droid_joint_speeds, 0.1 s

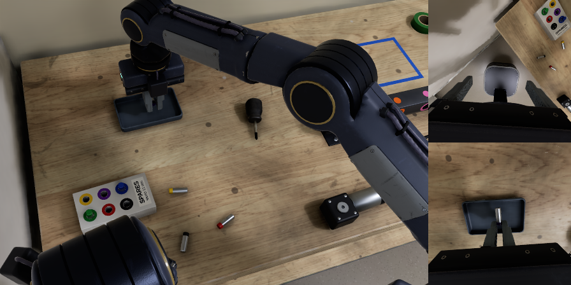R joints 8 66 -12 34 -9 76 32, 666 -343 888, 0 0 -100, -67 -74 0, 10. L joints -33 27 -5 88 -16 76 34, 442 57 1081, 0 0 -100, 0 -100 0, 110. Torso joints 520. Camera 373 96 1579, 18 -51 -84, -89 -45 9

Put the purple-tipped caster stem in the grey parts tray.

[0.03, 0.05, 0.00, 0.06, 0.00, -0.12, -0.01, 1.00, 0.00, 0.00, 0.00, 0.00, 0.00, 0.00, 0.00, 0.00, 0.000]
